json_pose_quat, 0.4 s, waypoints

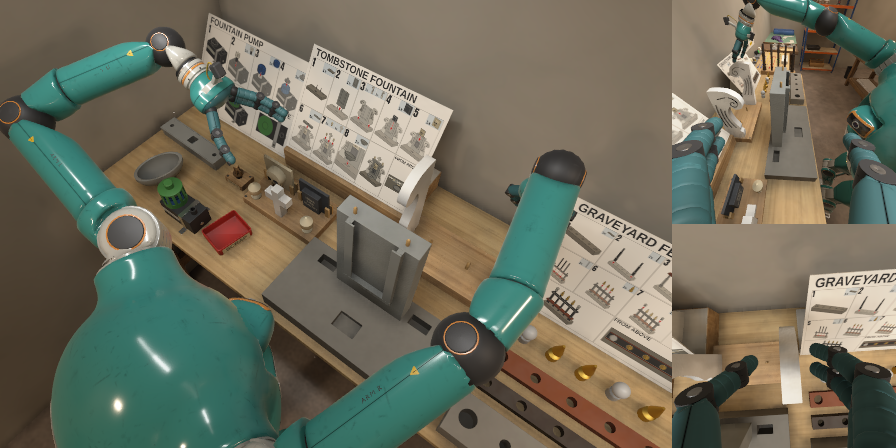R 725 -125 337, 42 12 -90, 28 -96 1, 56, tips 0 -37 146, 12 36 147, -12 36 147. L 336 289 430, 28 -84 -46, -95 -32 0, 126, tips 0 75 145, 12 -74 146, -12 -74 147. Base. Camera 107 -317 1063, 31 45 -83, 82 -57 0
{"right": {"position": [0.725, -0.125, 0.337], "rotation": [0.029, -0.964, -0.141, -0.224], "gripper": 0.056, "thumb": [0.000, -0.037, 0.146], "index": [0.012, 0.036, 0.147], "middle": [-0.012, 0.036, 0.147]}, "left": {"position": [0.336, 0.289, 0.430], "rotation": [0.304, 0.694, -0.498, 0.422], "gripper": 0.126, "thumb": [0.000, 0.075, 0.145], "index": [0.012, -0.074, 0.146], "middle": [-0.012, -0.074, 0.147]}, "base": [0.000, 0.000, 0.000]}

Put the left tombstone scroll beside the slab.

{"right": {"position": [0.724, -0.128, 0.328], "rotation": [0.035, -0.962, -0.145, -0.230], "gripper": 0.048, "thumb": [0.000, -0.031, 0.146], "index": [0.012, 0.031, 0.147], "middle": [-0.012, 0.032, 0.147]}, "left": {"thumb": [0.000, 0.076, 0.146], "index": [0.012, -0.074, 0.147]}}
